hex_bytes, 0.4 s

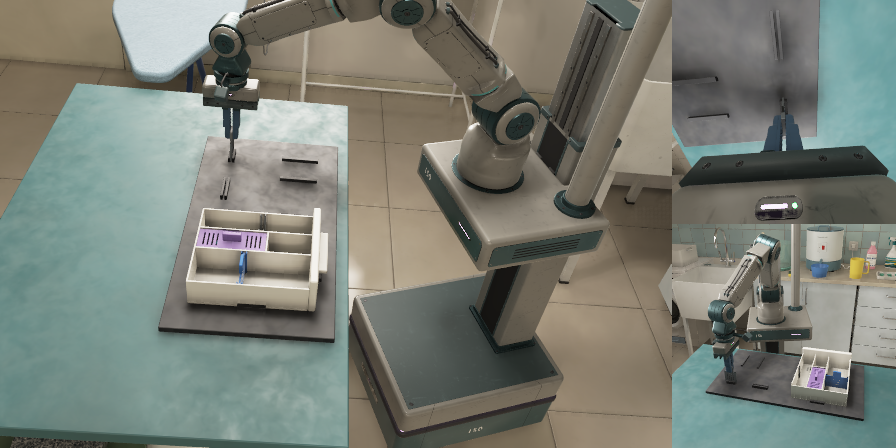R -146 861 1220, 0 100 -1, -100 0 2, 5. Camera 943, 6 67 74, 100 -9 0

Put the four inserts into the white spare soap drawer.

AFD6FD661800800800FFF
